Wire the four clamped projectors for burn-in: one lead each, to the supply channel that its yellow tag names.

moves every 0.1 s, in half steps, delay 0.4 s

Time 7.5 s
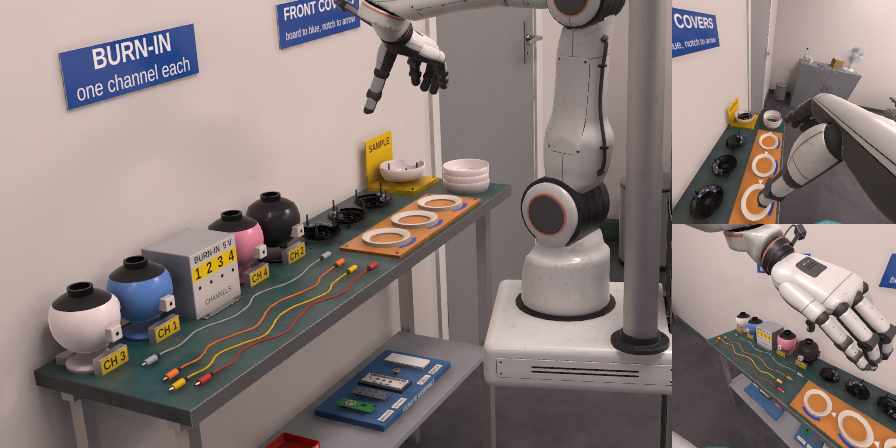C518 R524597770478589540569485571136t521485675i530648677m506649678r482650673l460647646e595539648

hold
B502501494
B508504480
B516508463
R497500499 B522511449
B525512440
B524512441
B521511448
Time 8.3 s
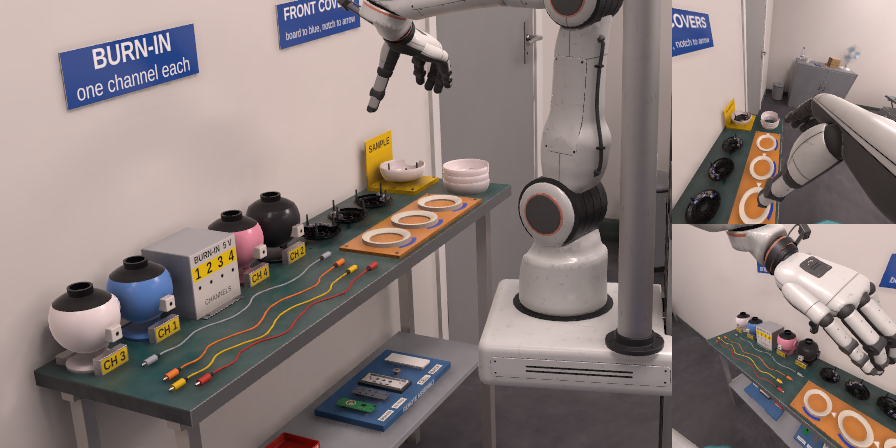C518 R527597773480589541572485568136t521484675i530648677m506649678r482650673l460647646e593539648

B515508462
B508504478
hold
hold
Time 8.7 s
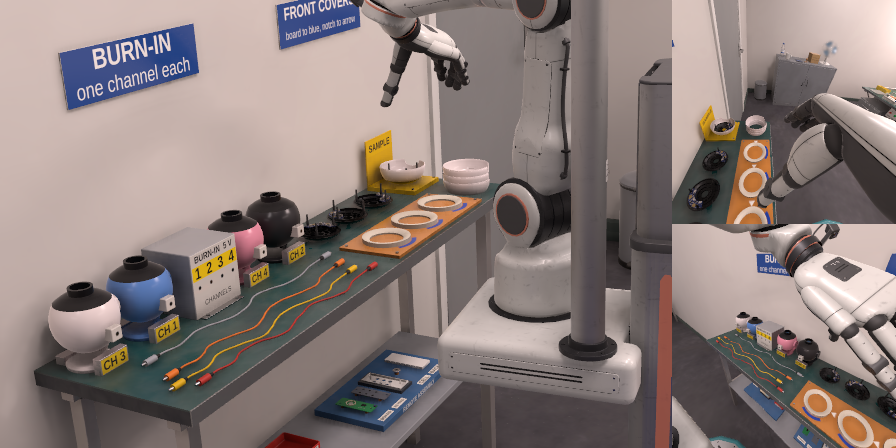C518 R537597782487589543582485555136t521484675i530648677m506649678r482650673l460647646e582539648

hold
hold
hold
Ri499500500m500497500
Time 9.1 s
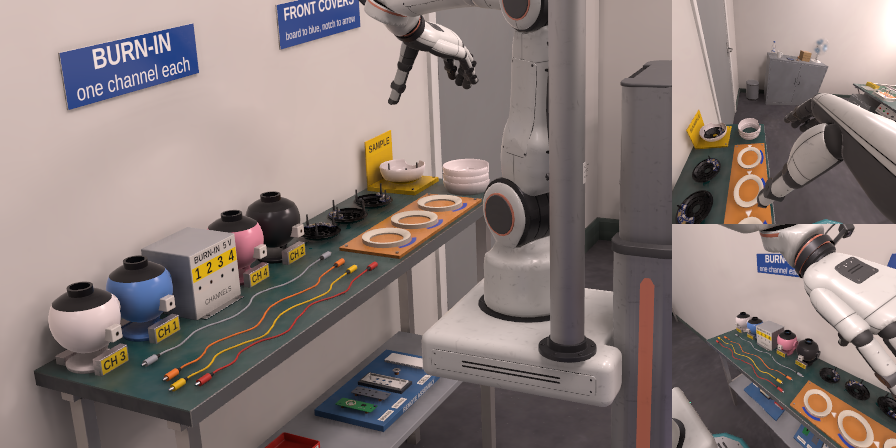C518 R542597784490589544585485550136t521484675i530648677m506649678r482650673l460647646e577539648

Ri497500500m500473498r500485502l500497502
Ri494500500m501437479r501441491l502469509
Ri493500499m502422446r502416458l509424494
Rm503443439r503428424l511413455
Rm502476455r501466433l506444432
Rm501495482r501493463l502483451
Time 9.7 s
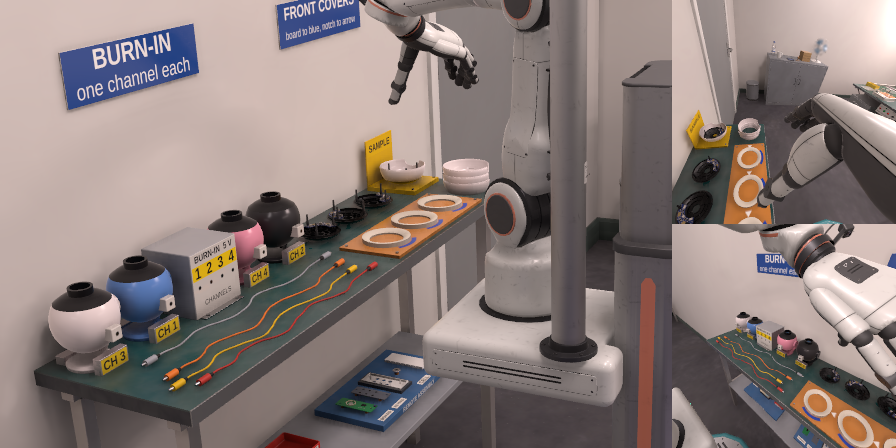C518 R542597784490589544585485550136t521485675i529648677m506642678r482647673l460647646e577539648

Rm500498491r501500491l501500480
Ri499501500m500500494r501500497l501501493
R489502494500498500500t500506501i499496500m500500495
R469506488t500511501i500490500
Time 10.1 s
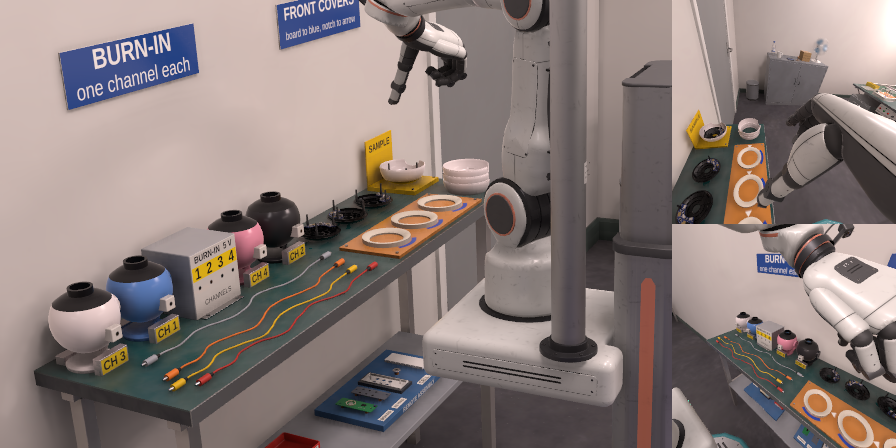C518 R542597784490589544585485550098t521484675i522643678m508563616r485557604l470553609e577539648

R448510477499494501500t500513501i500488500
R429514468500492503500t500513500i500489500
R419516461500492503500t500512500i500488500
R416518458498490504500t500513500i500488500
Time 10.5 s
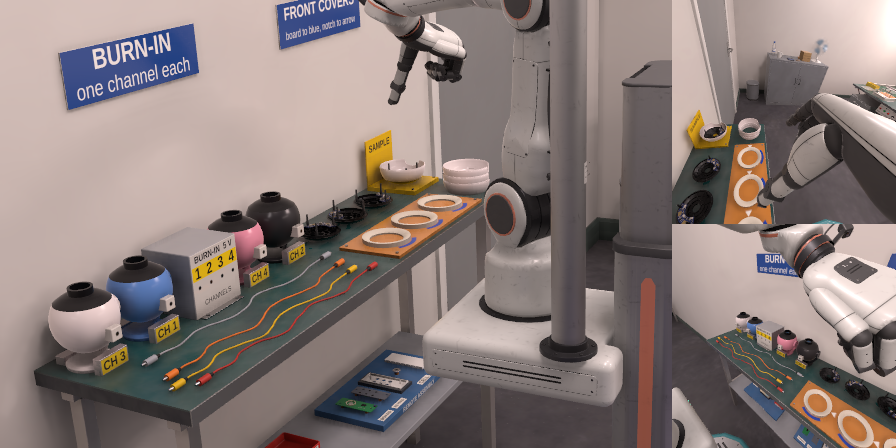C518 R541597784490589544585485550096t521486676i521643678m508562606r486557594l470555586e577539648

R415518453498488504500t500513500i500489500
R418518448498488504500t500512500i500488496
R423518444497490506500t500510499i500488489
R424518439497488506500t500509494i501488482
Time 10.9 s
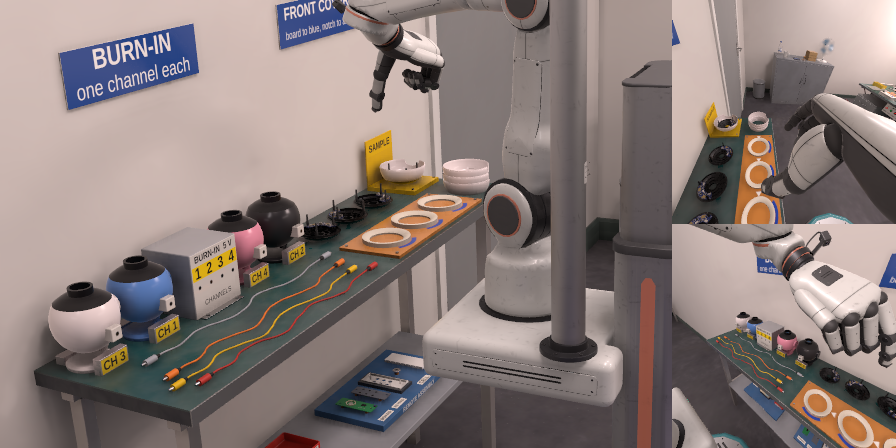C518 R526600777487589544583486554071t522503676i521627678m509562606r486557594l470555585e578539650

R426520435498488504500t500510487i502489483
R430520431498488504500t500509485i502490490
R436520426497488506500t500504491i502490496
R440518422497488506500t501505490
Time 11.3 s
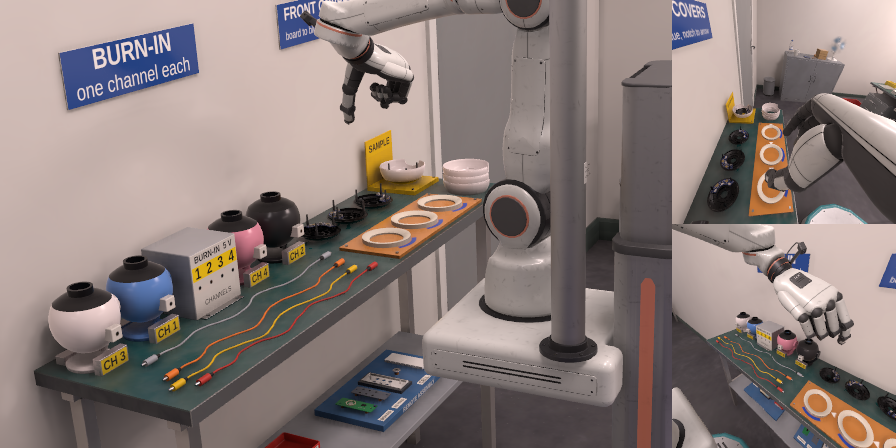C518 R508604766482589543579488560047t522517676i522610674m509562606r486557594l470555585e577539652

R446518419497488506500t502510493i501494499
R448520418497488506500t502511494i500496500
R450518418498490504500t501509498
R450520415498490504500t501505500i500498500
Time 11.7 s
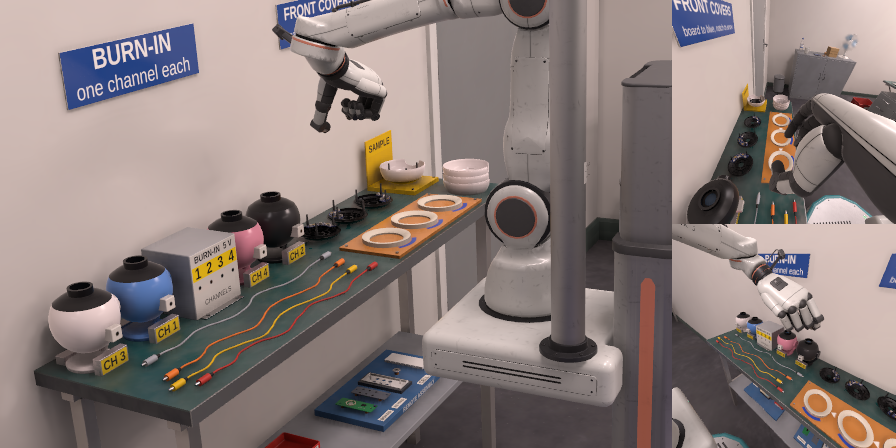C518 R492608751476588541574489566029t522529662i524596657m509562606r486557594l470555585e577539654

R452520414497488506500t500502500
R456518415496488504500t500501500
R456518412494488503500t500498499
R458518414494490503500t500502498i500495498m500500499r500501499l500501498
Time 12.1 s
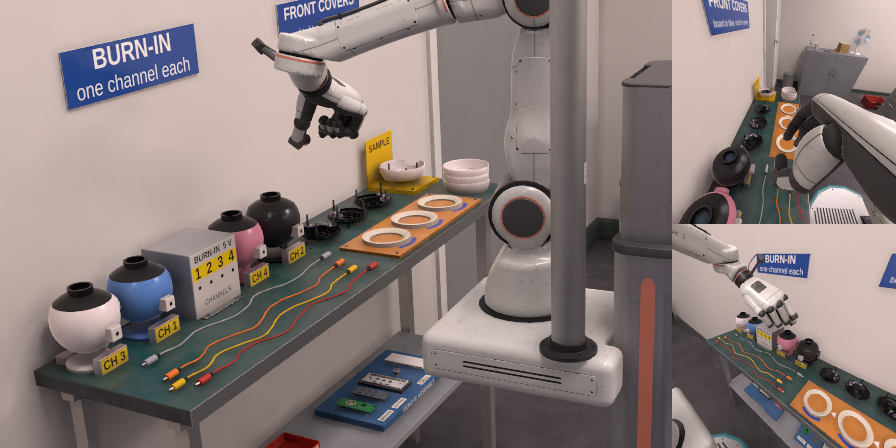C518 R480612733470587540569491571015t524540655i525591657m509562605r486557594l470555585e577539655

R459518412494490503500t500502500i500499500m500501500r500501500l500500499
R463520411494488500500t500504500i500497499m500500499r500500499
R463520408494488500500t500501501i500501500m500500501r500500501l501500501
R468518410493488501500i500501500m500500501
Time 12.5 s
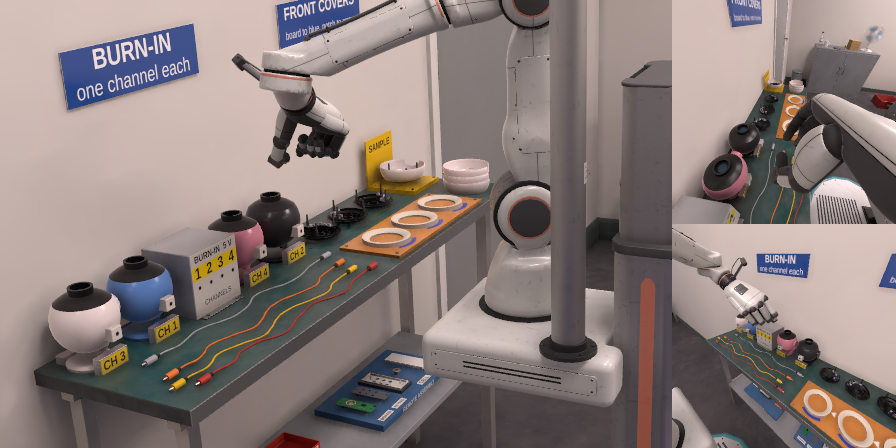C518 R470616714466586536564493577013t524542655i525590657m509562605r486557594l470555585e574538656

R470518410493488501500
R472518409494488500500
R473518410494488500500
R476518413493488498500
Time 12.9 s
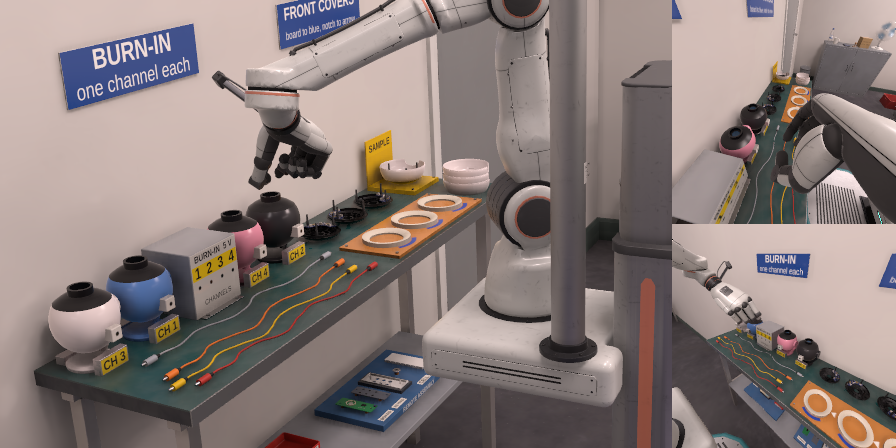C518 R461620694463587532558495581009t524544654i525588656m509561604r486557593l469555584e567539656

R483514426493490498500
R488510443494492500500
R493506466
R498502486
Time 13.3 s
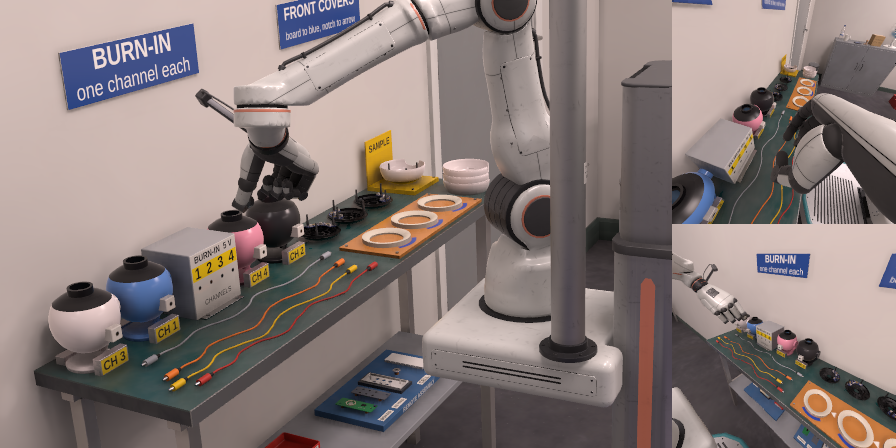C518 R454624673460588527552497586011t524544655i525590656m509562605r486557594l470556585e561539653

hold
hold
hold
hold
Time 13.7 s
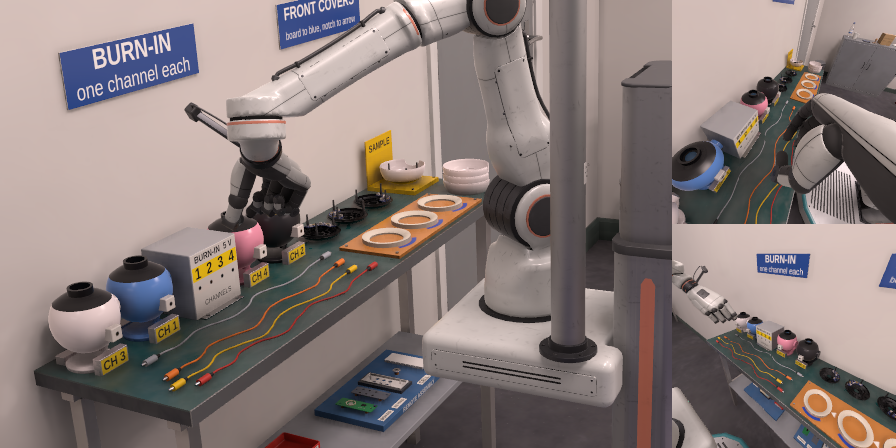C518 R451627660460589523547499588011t524544655i525590656m509562605r486557594l470556585e556540650

R503498503
R504498504
hold
hold
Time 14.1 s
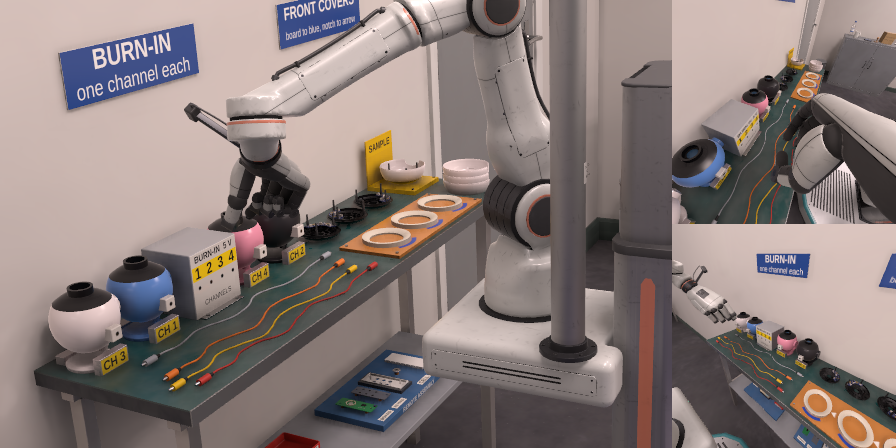C518 R451627659460589522547499588011t524544655i525590656m509562605r486557594l470556585e556540650

hold
R501502501
R501512501e500514500
R501528501e501530501
R501540501e501540501
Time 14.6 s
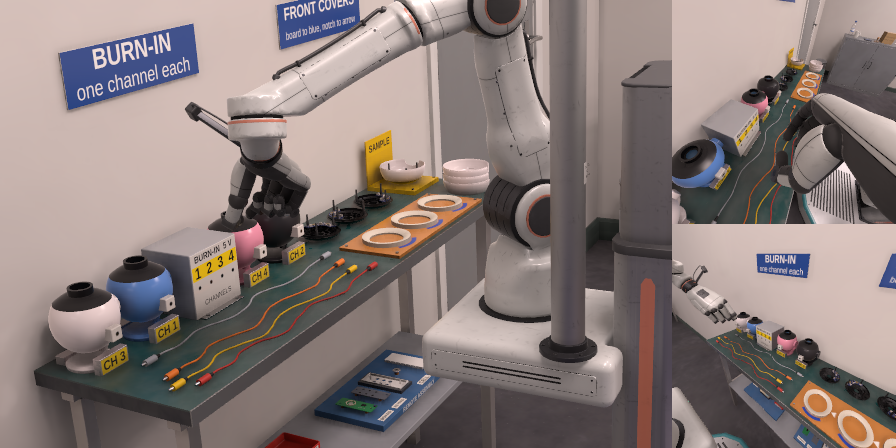C518 R451627660460589522547500588011t524544655i525590656m509562605r486557594l470556585e557540650

R501546501e500542500
R503550503e499542499
R503544503e500540500
R501538501e501540501
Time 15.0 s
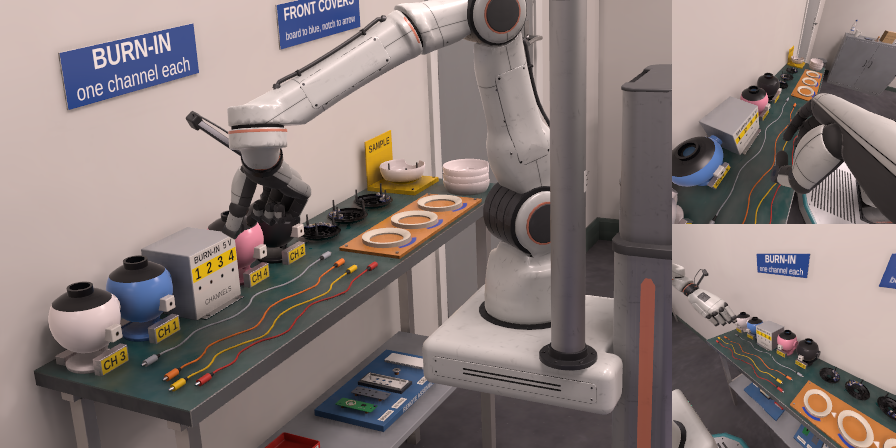C518 R451632660460589522547500588011t524544655i525590656m509562605r486557594l470556585e556543650

R501536501e501540501
R501538501e501540501
R501540501e500540500
R501538501e501540501
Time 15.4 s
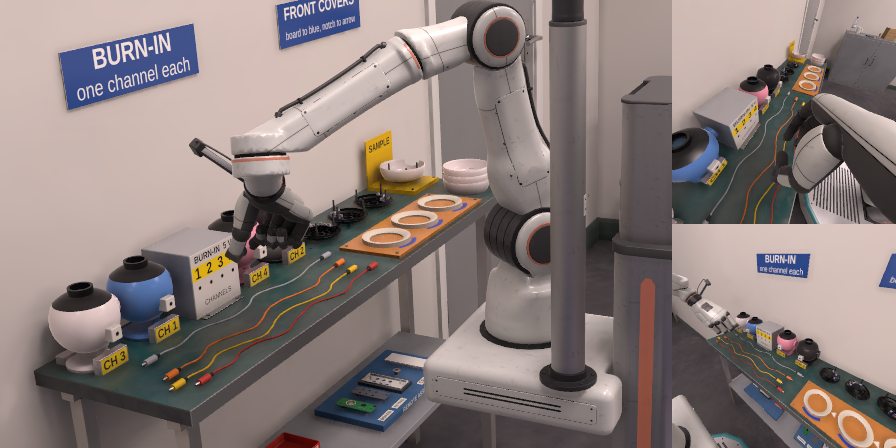C518 R451642660460589522547499588011t524544655i525590656m509562605r486557594l470556585e556552650

R501540501e501542501
R501538501e501542501
R503536500e501540501
R503528500e504540502
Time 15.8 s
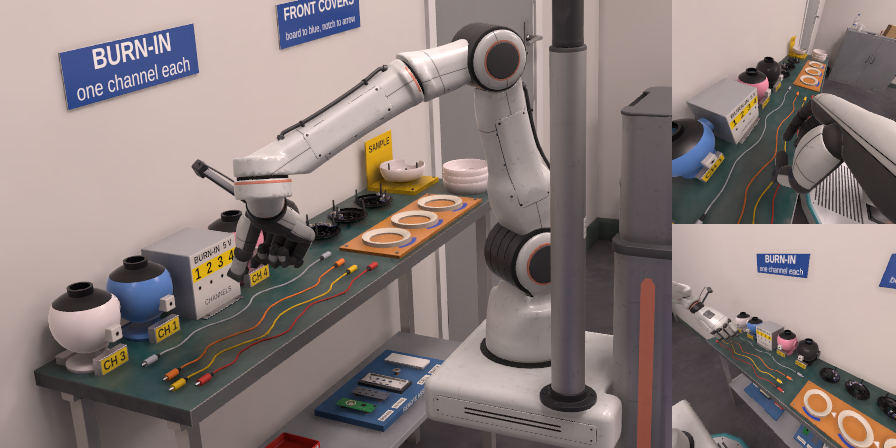C518 R451651660460589522547500588011t524544655i525590656m509562605r486557594l470556585e556561650

R501514501e504526502
hold
hold
R501502501
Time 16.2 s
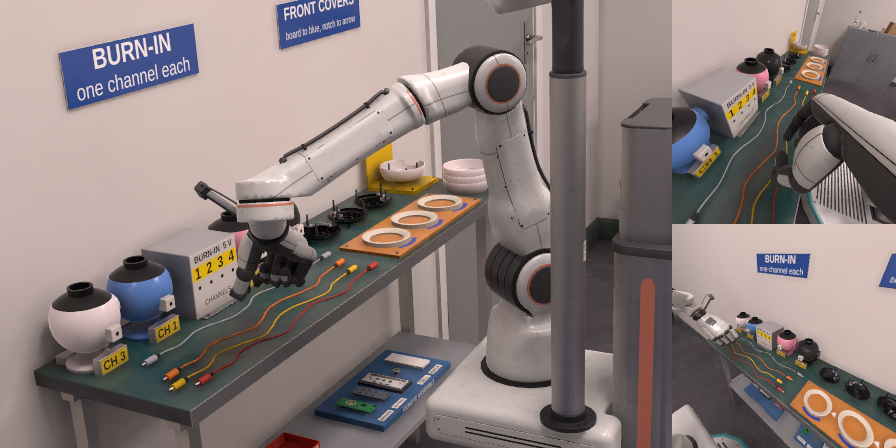C518 R451660660460589522547499588011t524544655i525590656m509562605r486557594l470556585e556571650

hold
hold
R499502490499490499500t500501500i500499500
R494506479499480499500
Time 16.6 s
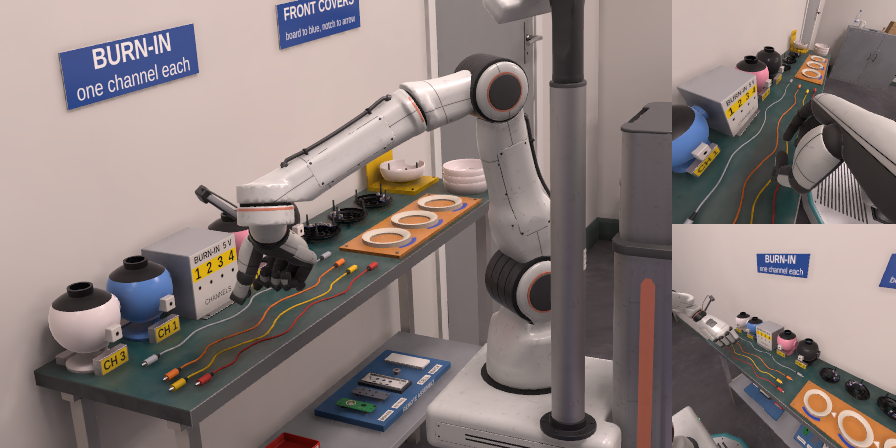C518 R451661660460589522547500588011t524544655i525590656m509562605r486557594l470556585e557574650

R490508466499470499500
R486510456499462499500
R482508448499456499500
R481508444499452499500
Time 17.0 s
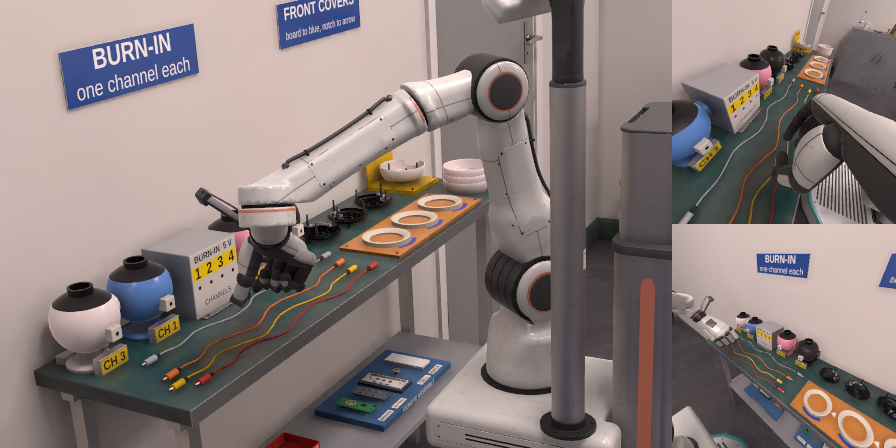C518 R450662658459589519542500591010t524544655i525589657m509562605r486557594l470556585e557574650

R481504441497450500500
R481504441497450500500
R482504440499450501500
R486506439499450501500
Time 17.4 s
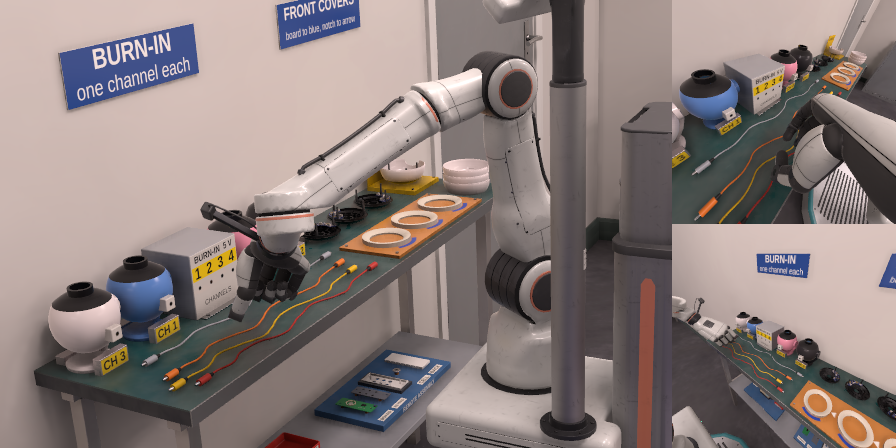C518 R446664647457590507515499599010t524545654i525589657m509562605r486557594l470556585e561573651

R491514440497454500500
R490522449499458499500
R488532470500472497500
R488532490502486496500
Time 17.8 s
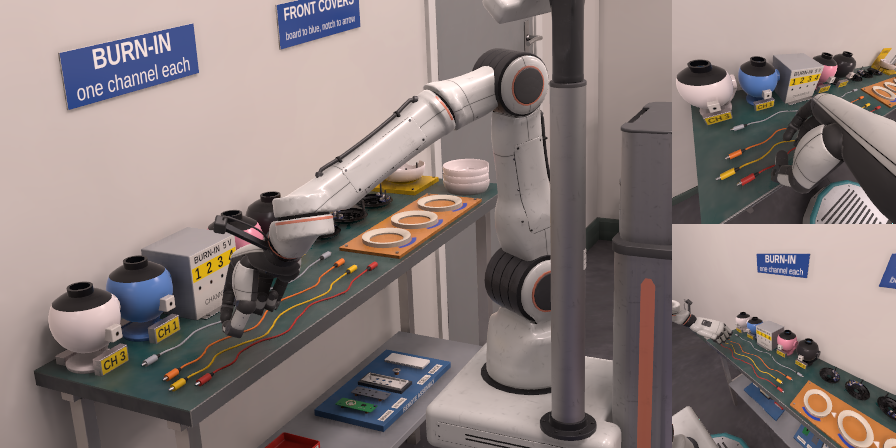C518 R442666633459591491477500597010t524545654i525589657m509562605r486557594l470556585e565573653

R494522500500494497500
hold
hold
hold
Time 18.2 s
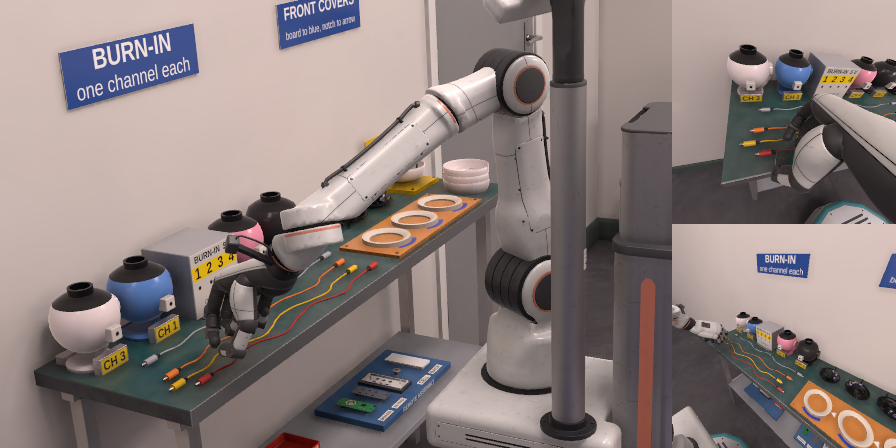C518 R440672623465592481453500588010t524545654i525589657m509562605r486557594l470556585e566573653

R493500496503500494500t500498500i499501500
R485500490507500488500
R478506485509500483500i500501500
R478512485510500482500
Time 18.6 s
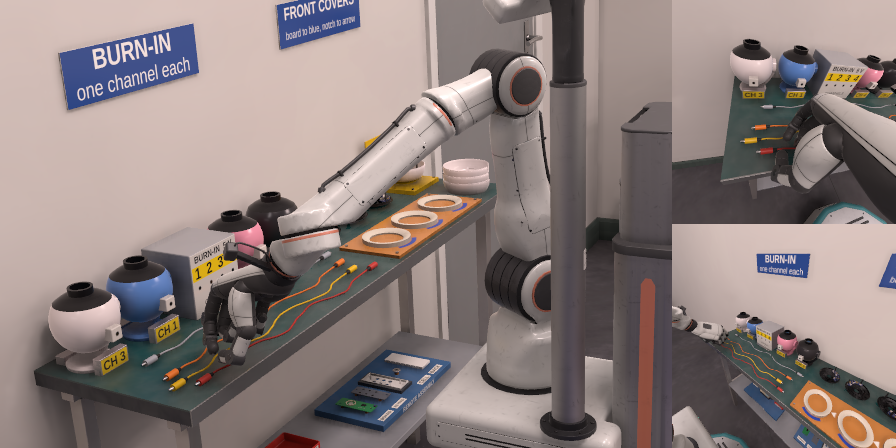C518 R439674623466592481452501588010t524545654i525589657m509562605r486557594l470556585e564573652

R482522487509500483500
R488528490507500488500
R493528496504498493500
R497522500
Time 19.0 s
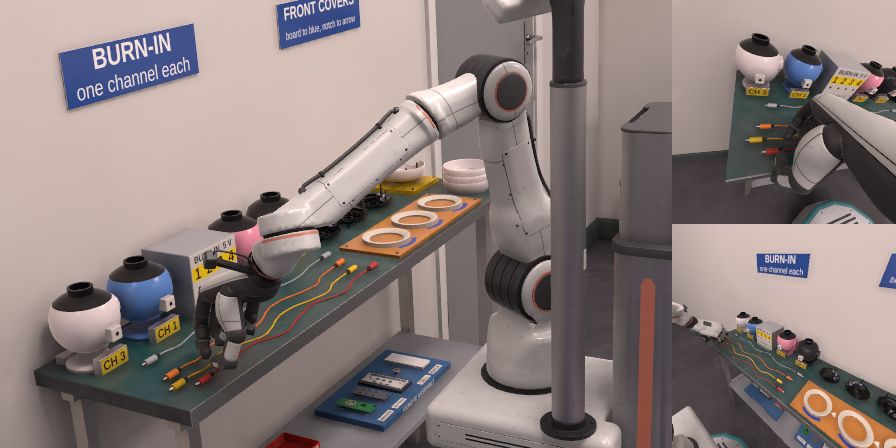C518 R436675621475596486452501588012t524543655i525590657m509562605r486557594l470556585e558574649

R500510503500500500500
R501504501
hold
hold
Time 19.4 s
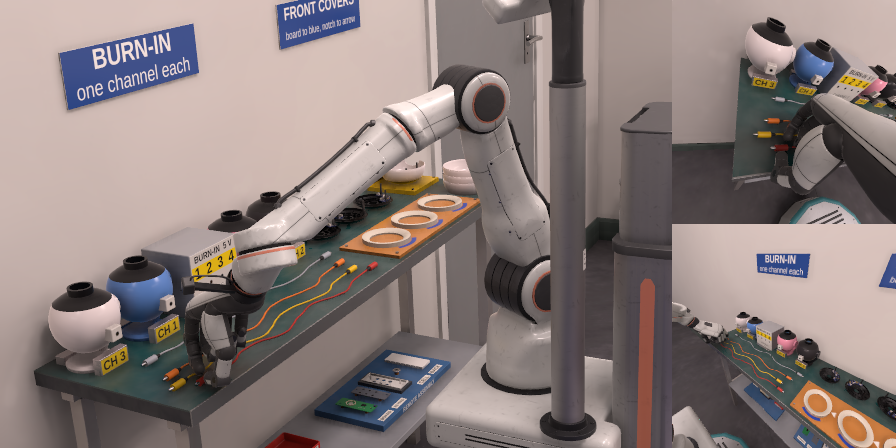C518 R434681619483598491451500587012t524543655i525590657m509562605r486557594l470556585e548576643

Rt500506500i500496500
hold
hold
Ri500501500
Rt500501500
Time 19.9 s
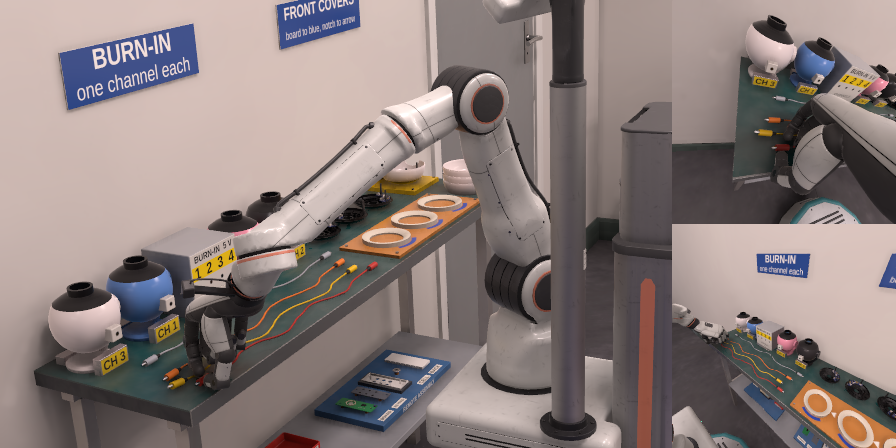C518 R434682619483598491452500588012t524543655i525590656m509562605r486557594l470556585e548577643

Rt500501500
Rt500502500
Rt500503500
hold
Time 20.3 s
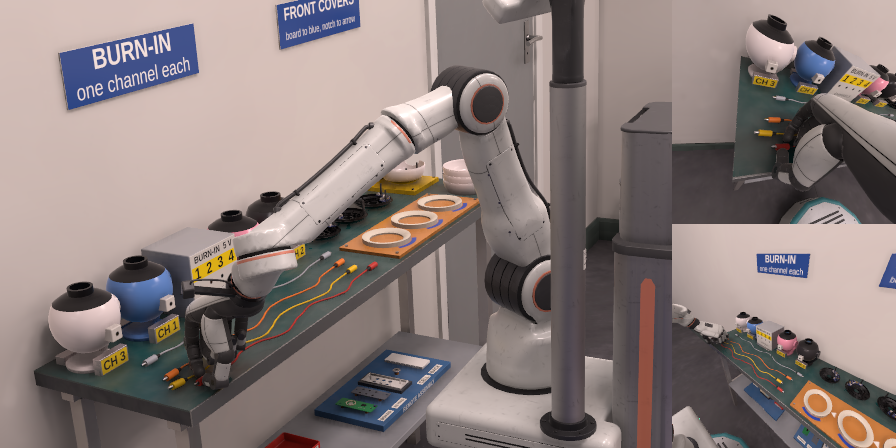C518 R434682619483598491452500588005t524549654i525588656m509562605r486557594l470556585e548577643

Rt500502501
Rt500502501
hold
Rt500502500
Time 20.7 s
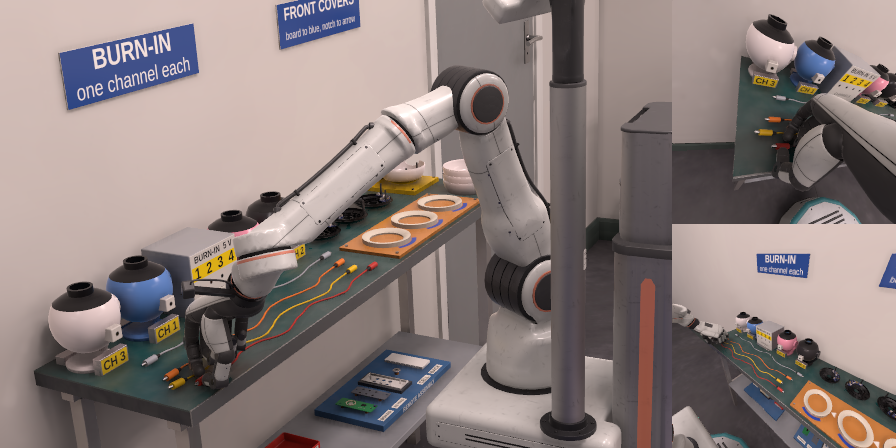C518 R434682619483598491452500588004t524551654i525589656m509562605r486557594l470556585e548577643

R501500501t500502500
Rt500502500
Rt500502500
Rt500502500
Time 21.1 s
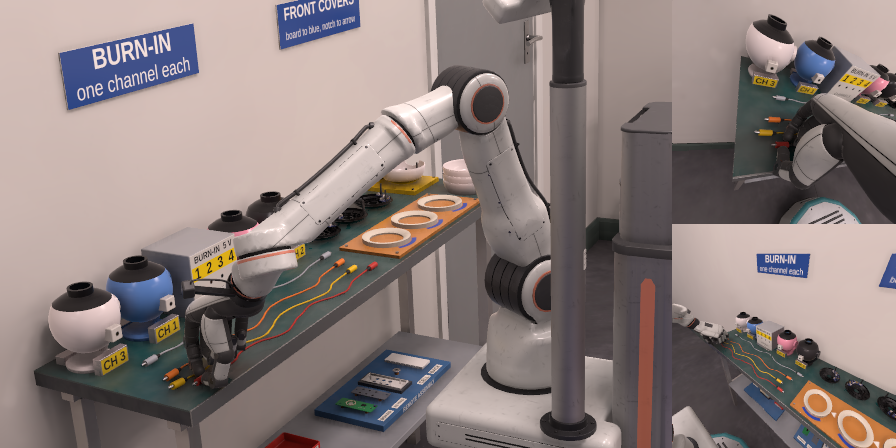C518 R434682619483598491452500588001t525553655i525590656m509562605r486557594l470556585e548577643

hold
Rt500502500
hold
hold
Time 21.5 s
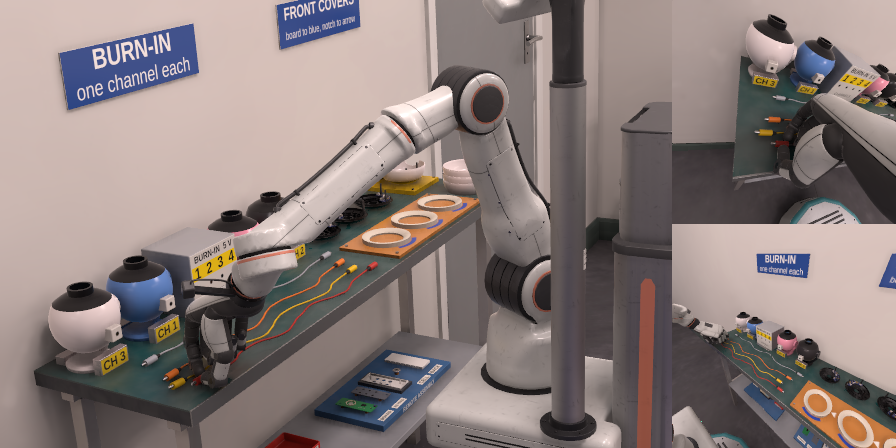C518 R434682619483598491452500588000t525555654i525590656m509562605r486557594l470556585e548577643

Rt500500499i500498499l500500499
Rt501504497i501493498m500500496r500500496l500500497
Rt501509494i502489495m500499495l501500496
R501490501t501510494i502489495r500500496l501501496
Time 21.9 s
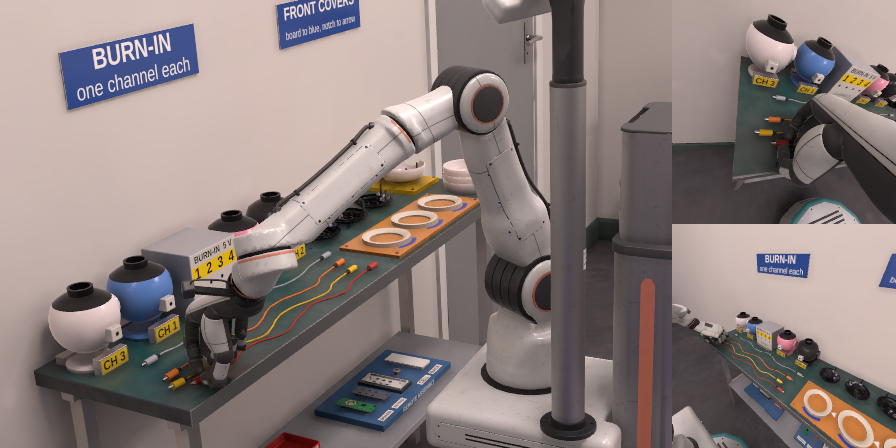C518 R434682619483598491452500588000t525557654i525590656m509562605r486557594l470556585e548577643

R501474504499502501500t501509496i501490496m500500495r500500496l501501496
R504458516496506507500m500500495r500500496l501501496
R507448534494514514500r500501496
R512446554491522520500t501510495m500500496r500501496l500501497
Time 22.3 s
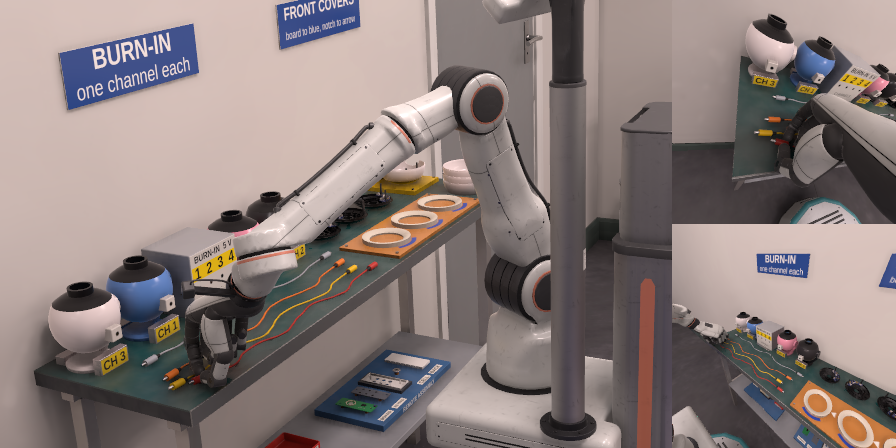C518 R434682619483598491452500588000t525559653i526586655m509562602r486557591l470556582e548577643

R516454573491532525500i502490496m500500496r500501496l500501497
R521464587492538527500
R525476591494542522500m500501496r499501496l500501497
R528484597498546516500
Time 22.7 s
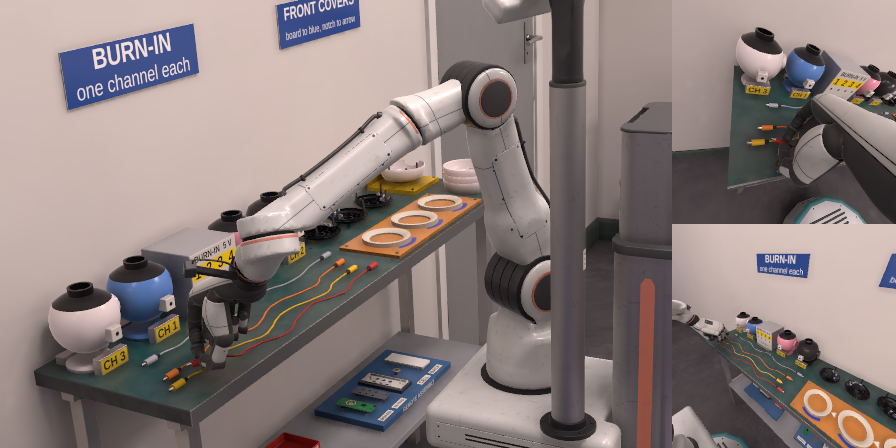C518 R434674623478597489457500590000t525559653i525585655m509561596r486557586l470557578e553575646

R529490599501548510500
R528496597503546506500t501511495m500502498r500502499l500501499
R526498599503548503500
R524502598501548499500
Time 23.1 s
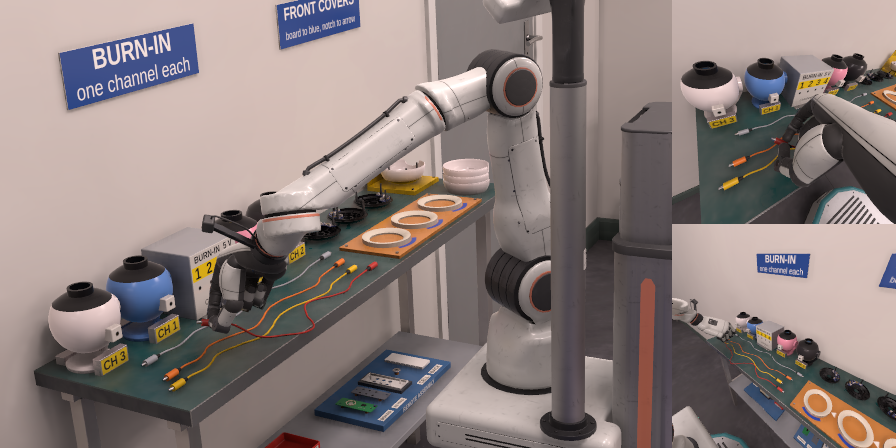C518 R437666640457590491482501598000t525559653i526585656m509561592r486558582l470558574e564573653

R517504597502544496500
R506510591502538496500
R490514580502530496500
R478516559503520497500
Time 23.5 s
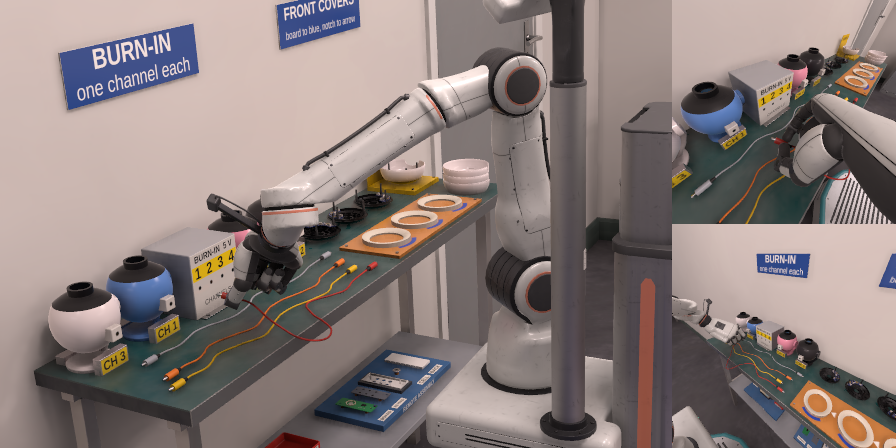C518 R443664662451587507517501599000t526560653i526585656m509564589r486560580l469559572e564573654

R476516539501512499500
R481512521
hold
hold
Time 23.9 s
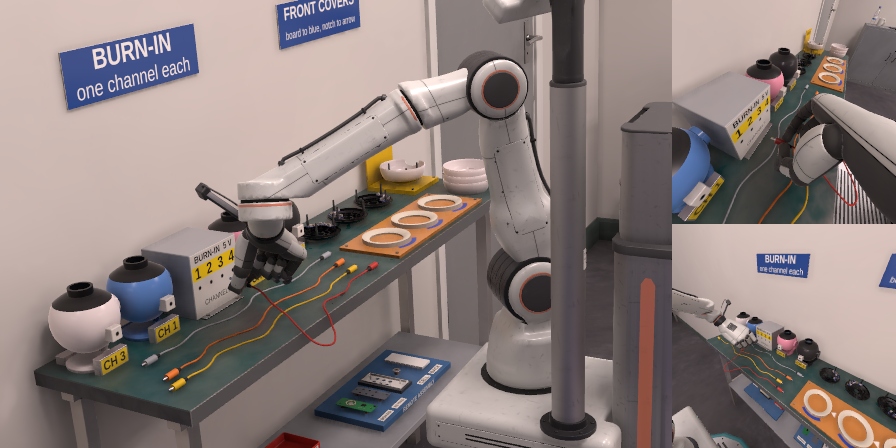C518 R444666682457588519543501590000t526560654i526585656m509564589r486560580l469560572e556574654

R503498500
R501500501
R496500501499500496500
R487500504493500487500
